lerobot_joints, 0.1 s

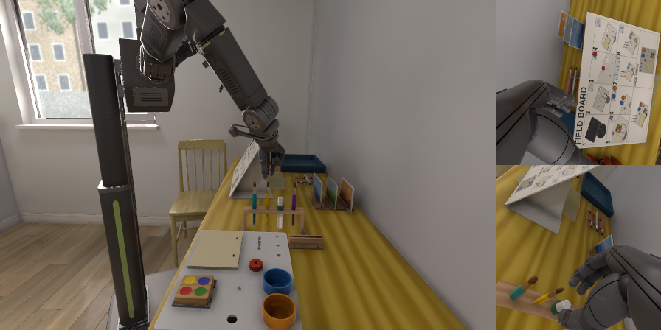R joints -6 110 -46 106 -6 24 72, 339 -456 199, 0 -3 -100, 70 71 -2, 27, tips 13 19 105, 20 59 105, 5 58 105, -9 34 55, -18 33 50. L joints 133 37 -113 128 -84 68 -155, 403 101 440, 6 47 -88, -56 74 36, 81, tips 13 10 103, 18 -89 104, 3 -90 105, -11 -90 102, -24 -88 86. Torso joints 847. Base. Camera 20 -1077 406, 37 89 -25, 92 -38 0
{"right_j1.pos": -5.8, "right_j2.pos": 110.0, "right_j3.pos": -45.7, "right_j4.pos": 105.9, "right_j5.pos": -5.9, "right_j6.pos": 24.1, "right_j7.pos": 71.7, "right_grip.pos": 33, "right_thumb_x.pos": 13.1, "right_thumb_y.pos": 19.5, "right_thumb_z.pos": 104.6, "right_index_x.pos": 20.0, "right_index_y.pos": 58.9, "right_index_z.pos": 105.4, "right_middle_x.pos": 5.4, "right_middle_y.pos": 58.4, "right_middle_z.pos": 105.4, "right_ring_x.pos": -8.5, "right_ring_y.pos": 33.7, "right_ring_z.pos": 55.3, "right_little_x.pos": -18.0, "right_little_y.pos": 32.6, "right_little_z.pos": 50.1, "left_j1.pos": 132.8, "left_j2.pos": 36.9, "left_j3.pos": -112.9, "left_j4.pos": 127.8, "left_j5.pos": -83.7, "left_j6.pos": 68.0, "left_j7.pos": -155.0, "left_grip.pos": 100, "left_thumb_x.pos": 12.7, "left_thumb_y.pos": 10.4, "left_thumb_z.pos": 103.3, "left_index_x.pos": 17.7, "left_index_y.pos": -89.0, "left_index_z.pos": 104.3, "left_middle_x.pos": 3.3, "left_middle_y.pos": -89.5, "left_middle_z.pos": 105.2, "left_ring_x.pos": -10.5, "left_ring_y.pos": -90.1, "left_ring_z.pos": 102.1, "left_little_x.pos": -23.6, "left_little_y.pos": -87.9, "left_little_z.pos": 85.7, "t1.pos": 847.4, "forward.pos": 0.0, "left.pos": 0.0, "turn_left.pos": 0.0}

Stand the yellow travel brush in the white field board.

{"right_j1.pos": -11.1, "right_j2.pos": 107.1, "right_j3.pos": -39.3, "right_j4.pos": 105.1, "right_j5.pos": -9.8, "right_j6.pos": 25.0, "right_j7.pos": 73.4, "right_grip.pos": 33, "right_thumb_x.pos": 13.1, "right_thumb_y.pos": 19.6, "right_thumb_z.pos": 104.5, "right_index_x.pos": 20.0, "right_index_y.pos": 58.5, "right_index_z.pos": 105.3, "right_middle_x.pos": 5.4, "right_middle_y.pos": 57.8, "right_middle_z.pos": 105.1, "right_ring_x.pos": -8.6, "right_ring_y.pos": 33.8, "right_ring_z.pos": 55.1, "right_little_x.pos": -17.5, "right_little_y.pos": 32.5, "right_little_z.pos": 49.6, "left_j1.pos": 132.8, "left_j2.pos": 37.0, "left_j3.pos": -112.9, "left_j4.pos": 127.9, "left_j5.pos": -83.6, "left_j6.pos": 68.1, "left_j7.pos": -154.9, "left_grip.pos": 100, "left_thumb_x.pos": 12.7, "left_thumb_y.pos": 10.4, "left_thumb_z.pos": 103.3, "left_index_x.pos": 17.7, "left_index_y.pos": -89.0, "left_index_z.pos": 104.3, "left_middle_x.pos": 3.3, "left_middle_y.pos": -89.5, "left_middle_z.pos": 105.2, "left_ring_x.pos": -10.5, "left_ring_y.pos": -90.1, "left_ring_z.pos": 102.1, "left_little_x.pos": -23.6, "left_little_y.pos": -87.9, "left_little_z.pos": 85.7, "t1.pos": 847.5, "forward.pos": 0.1, "left.pos": -0.1, "turn_left.pos": 0.0}
